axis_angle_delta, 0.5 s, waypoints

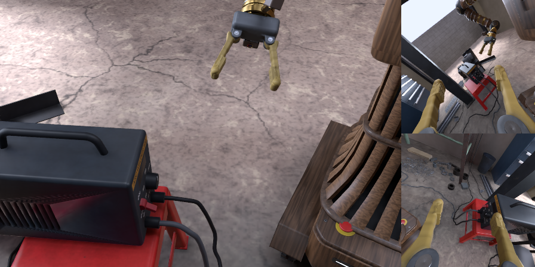R 276 -344 583, 83 25 -50, 35 -93 12, 97. L 361 74 718, 0 -100 -7, -91 3 -41, 100. Camera 818 -118 1000, -62 -37 -69, -51 86 -1

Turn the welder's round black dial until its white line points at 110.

right position: 3.1 -0.9 -4.0; rotation: -0.96 0.27 0.10 24.7; gripper: 8.3
left position: 0.0 0.0 0.0; rotation: -0.27 -0.82 -0.50 0.1
